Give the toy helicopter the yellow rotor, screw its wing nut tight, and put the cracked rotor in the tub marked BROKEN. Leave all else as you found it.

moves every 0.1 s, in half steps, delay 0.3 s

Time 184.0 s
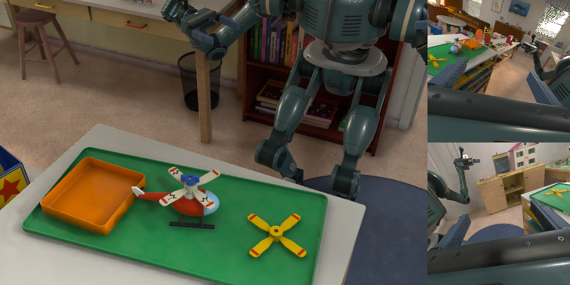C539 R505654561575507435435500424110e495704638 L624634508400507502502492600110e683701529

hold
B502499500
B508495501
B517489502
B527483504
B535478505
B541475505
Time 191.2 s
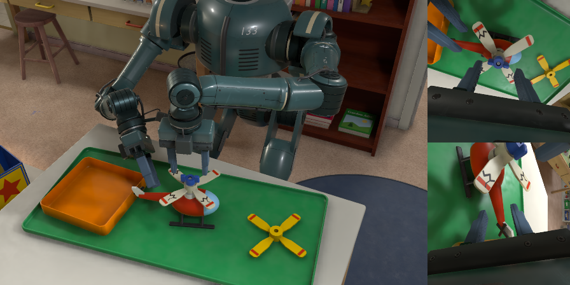C539 R460694443535564432494429430042e416698540 L480675438500600500599500486058e553635453

R506512486 L500516500
hold
hold
R500500502500500500476 L500500500500500500478
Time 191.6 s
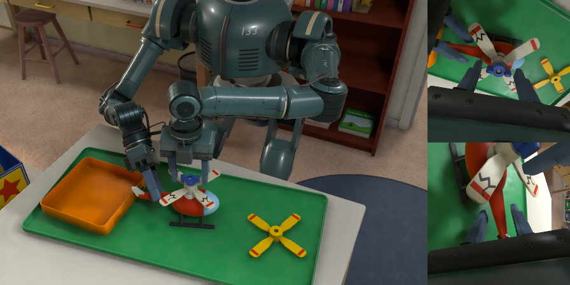C539 R463699438535564432494429430042e419699538 L480682438500600500599500486058e554638452

hold
R500500500
hold
hold
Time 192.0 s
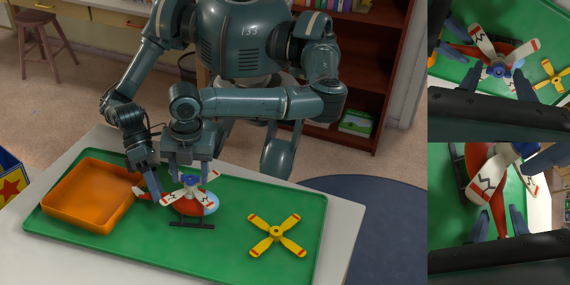C539 R463700438535564432494429430033e420699538 L480682438500600500599500486051e554639452

hold
R500500500500500500495
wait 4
L500500500500474500500
L500500500500442500500
L500500500502414500500
L500500500502396500500
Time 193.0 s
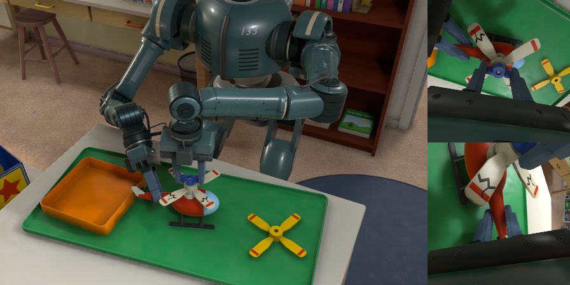C539 R463699438535564432494429430023e420699538 L480682438500600500599500486041e554639452

L500500500502386500500
L500500500502386500500
L500498500502388500500
L500498502502388500500
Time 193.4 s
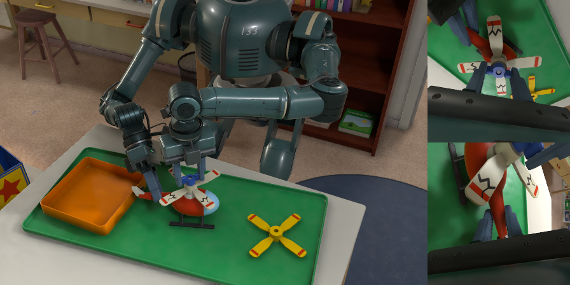C539 R463699438535564432494429430023e420699538 L480682438500600500591500541041e554638452

L500500502502386500500
L500500502502388500500
L500498502504386500500
L500498502504386500500e500490502
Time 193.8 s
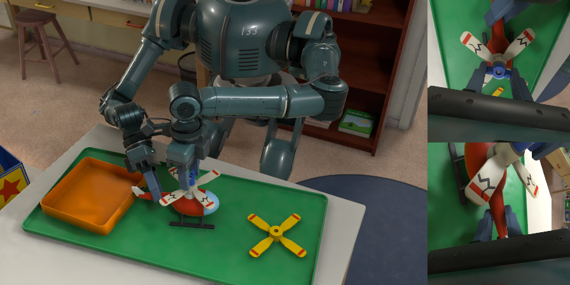C539 R463699438535564432494429430023e420699538 L480682438500600499530501595041e554637452

L500498502504386500500
L500498502504386500500
L500498502504388502500
L500498502504388502500
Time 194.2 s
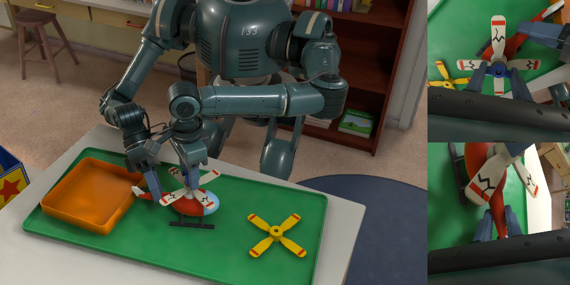C539 R463699438535564432494429430023e420699538 L480682438500600499451501587041e554636452

L498498502504396502500
L498500502504408502500
L498500502502436502500
L498500502502464502511
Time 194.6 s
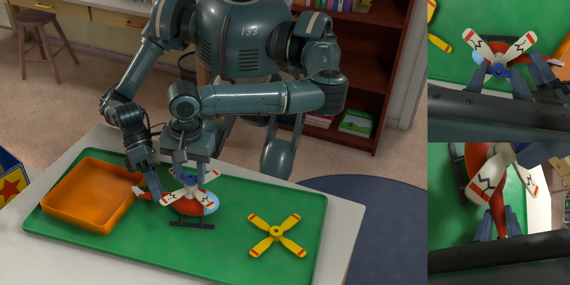C539 R463699438535564432494429430023e420699537 L480682438501600499402501522041e554634453

L498500502502484502500
hold
hold
L502500498502506502500
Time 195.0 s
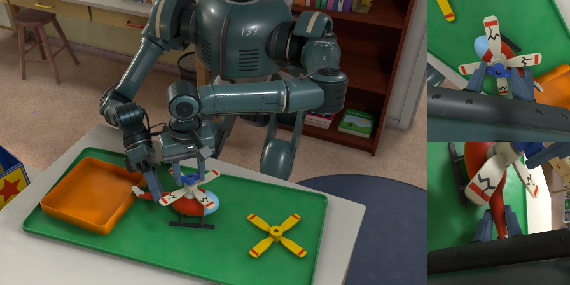C539 R463699438535564432494429430023e420699538 L480682438501600499404501473042e553634453

L502500498500528502500
L500500500500556500500
L498500500500584500500
L500500500500604500500
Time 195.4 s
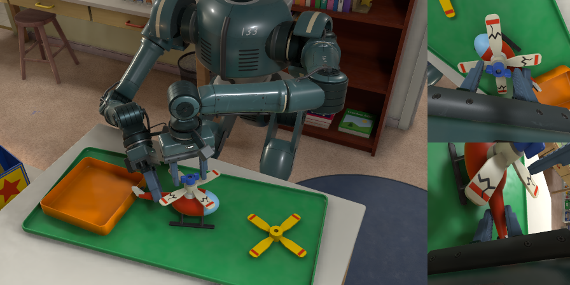C539 R463699438535564432494429430023e420699538 L480682438500600500404500472052e554634453

L502500500498612502500
L500500500498614502500
L500500500500612502500
L500500500500612500500e498500500
